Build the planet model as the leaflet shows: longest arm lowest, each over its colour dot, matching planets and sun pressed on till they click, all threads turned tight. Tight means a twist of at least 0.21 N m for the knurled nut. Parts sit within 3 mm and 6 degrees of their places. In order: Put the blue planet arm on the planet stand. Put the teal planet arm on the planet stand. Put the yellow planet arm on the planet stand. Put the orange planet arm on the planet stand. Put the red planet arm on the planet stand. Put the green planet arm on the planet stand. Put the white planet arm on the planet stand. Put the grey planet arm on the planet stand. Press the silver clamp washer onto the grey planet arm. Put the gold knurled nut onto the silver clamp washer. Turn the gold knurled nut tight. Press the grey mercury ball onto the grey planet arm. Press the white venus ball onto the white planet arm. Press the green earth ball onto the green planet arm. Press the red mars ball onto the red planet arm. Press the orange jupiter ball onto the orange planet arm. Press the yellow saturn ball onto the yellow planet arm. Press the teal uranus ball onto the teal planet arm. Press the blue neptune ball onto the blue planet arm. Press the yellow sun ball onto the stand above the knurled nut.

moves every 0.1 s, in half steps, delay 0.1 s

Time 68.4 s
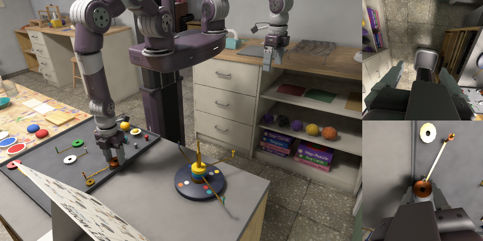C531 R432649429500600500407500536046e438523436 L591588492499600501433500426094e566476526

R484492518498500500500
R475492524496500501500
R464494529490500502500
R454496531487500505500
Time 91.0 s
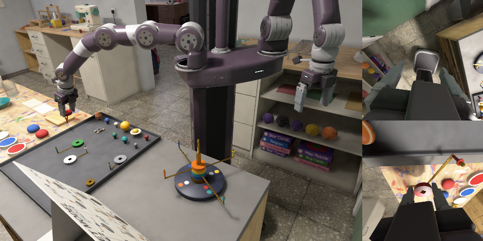C531 R359640522472595517450500414047e434550503 L607605427500600501403500475094e606492467

B524518458
B517513470
B510507483
hold
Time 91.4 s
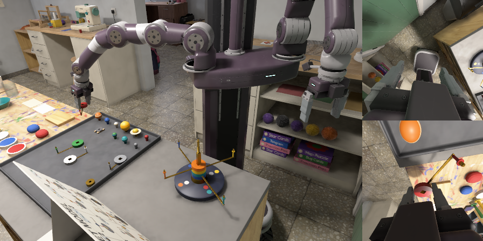C531 R370640537474595520440500420047e441550508 L606605414500600501401500486094e608492456

hold
hold
R502496501
hold
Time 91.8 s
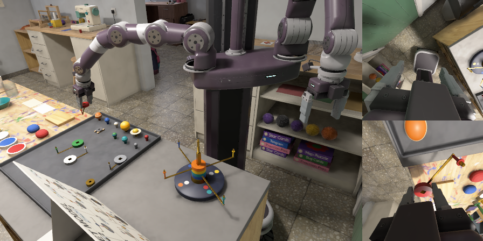C531 R369641537474595520440500420047e441550508 L605604414500600501401500486094e608492456

hold
hold
hold
hold
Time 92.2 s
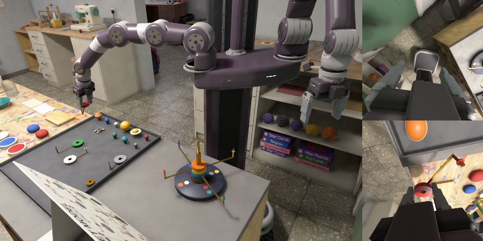C531 R370640537474595520440500420047e441550508 L605604414500600501401500486094e609492456

hold
R514490489
R529484473
R550472449500498500500
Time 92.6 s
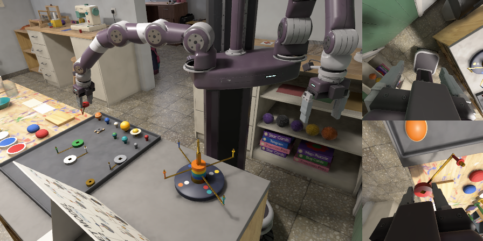C531 R371640536474594520440500420047e441545507 L605604414500600501401500486094e609492456

R569464426
R586456412500496498500
R593456405500496498500
R596454402500496498500
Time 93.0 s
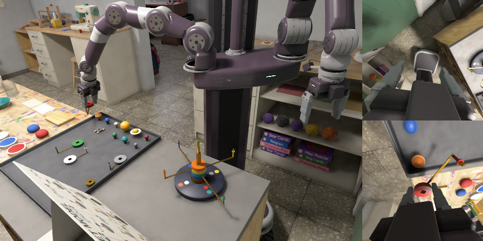C531 R386633521473594520442500419047e446523498 L605605414500600501401500486094e609492456

R598454399
R598456399500496498500
R598458401
R599456403499496496500
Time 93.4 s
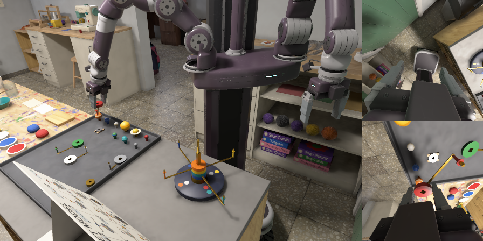C531 R405624500472594519444500417047e458509486 L605605414500600501401500486094e608492456

R599456403
R599458403498496499500
R597458404
R597456404500496498500
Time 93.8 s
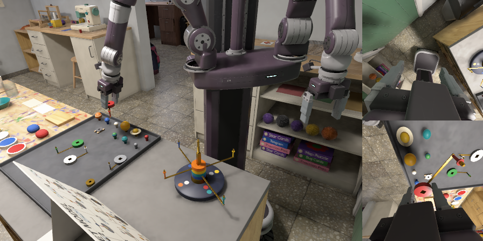C531 R425615480472594518446500416047e475498474 L605605414500600501401500486094e608492456

R597458404
R596464402500496498500
R596470402
R598480401498496499500
